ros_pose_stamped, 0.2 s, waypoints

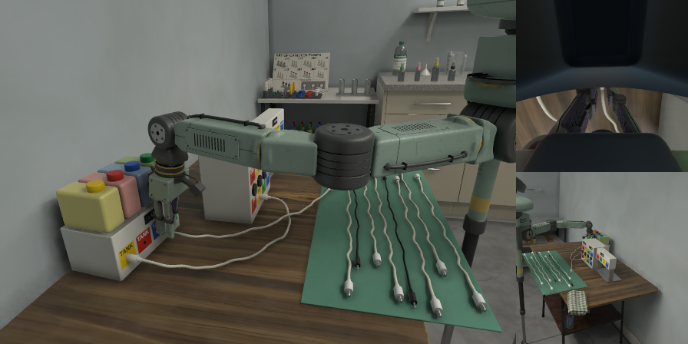R 916 -116 804, 16 -8 -98, -44 -90 1, 15. Base. Camera 759 629 1229, -8 -92 -37, -99 10 -4
pose: {position: {x: 0.9161, y: -0.1165, z: 0.8044}, orientation: {x: 0.970, y: -0.226, z: 0.087, w: 0.023}}
gripper: {position: 0.0146}
base: {forward: 0.0000, left: 0.0000, turn_left: 0.000}

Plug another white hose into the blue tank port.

pose: {position: {x: 0.9159, y: -0.1162, z: 0.8043}, orientation: {x: 0.970, y: -0.225, z: 0.088, w: 0.023}}
gripper: {position: 0.0000}
